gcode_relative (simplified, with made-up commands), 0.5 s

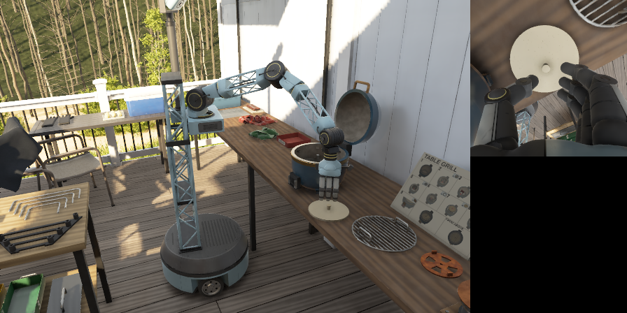R 563 -687 97, -3 -7 -100, -44 -90 7, 39, tips 0 -32 175, 30 30 178, 0 30 178, -30 30 178. Base. Camera -114 -1984 894, 17 91 -38, 98 -20 -5

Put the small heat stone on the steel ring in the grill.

G91 G1 X-2.4 Y-0.6 Z-16.0 A0.5 B0.5 C0.7 S40.3
